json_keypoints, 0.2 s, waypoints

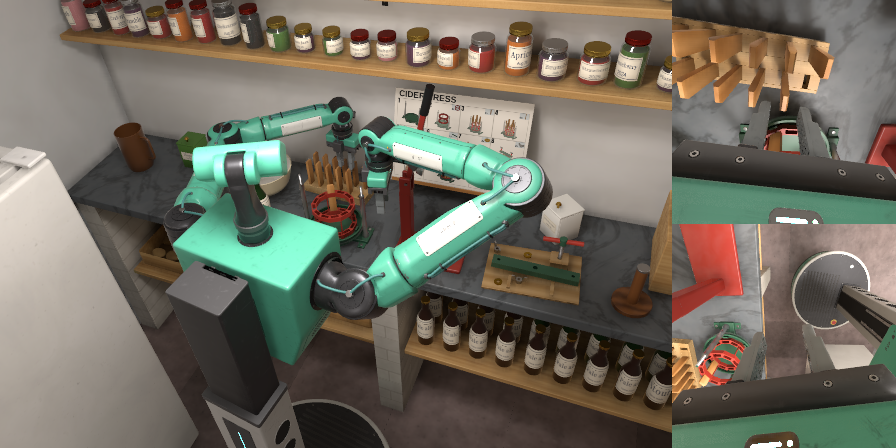R 381 -145 360, -1 0 -100, -95 -31 1, 42. L 717 177 159, -1 0 -100, -2 -100 0, 31. Base. Camera -611 -712 1341, 60 44 -67, 50 -86 -11
{"right": {"points": [382.3, -144.4, 479.6, 410.4, -135.0, 359.3, 351.9, -154.1, 359.9]}, "left": {"points": [718.0, 177.2, 278.6, 716.2, 151.5, 158.7, 717.0, 202.2, 158.6]}, "base": [0.0, 0.0, 0.000]}

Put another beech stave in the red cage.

{"right": {"points": [381.2, -144.3, 480.0, 409.4, -135.0, 359.7, 350.9, -154.0, 360.2]}, "left": {"points": [719.5, 176.9, 276.1, 720.1, 151.5, 156.1, 719.3, 202.2, 156.1]}, "base": [-0.1, 0.2, 0.000]}
